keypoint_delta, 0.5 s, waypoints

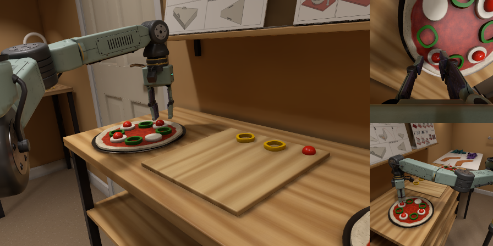R -91 240 918, 0 100 1, -98 0 17, 36. Base. Camera 300, -2 29 96, 100 8 0

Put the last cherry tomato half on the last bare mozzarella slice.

R646485371486500518531496539 B500500500
